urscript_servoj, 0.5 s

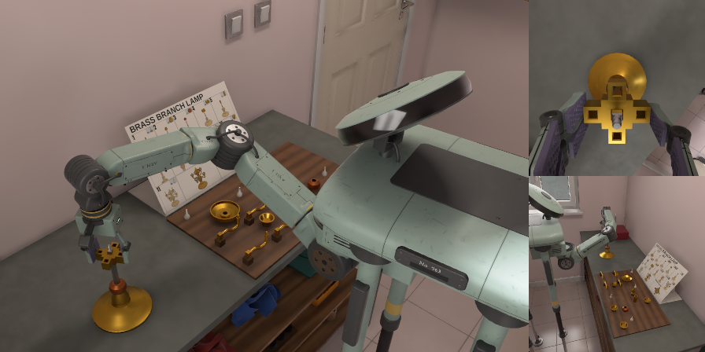R joints 7 117 -84 83 -68 102 -38, 658 314 1020, 5 -9 -100, -89 -45 0, 67. Torso joints 615. Base. Camera -133 840 1903, 45 -67 -59, -82 -57 2
servoj([0.1286, 2.0378, -1.4721, 1.4511, -1.1784, 1.7877, -0.6656])
rq_move(112)
set_torso([0.615])
set_base([0.000, 0.000, 0.0000])

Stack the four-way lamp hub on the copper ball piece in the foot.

servoj([-0.0820, 2.0741, -1.6973, 1.4290, -1.3171, 1.9252, -0.6104])
rq_move(122)
set_base([0.000, 0.000, -0.0002])
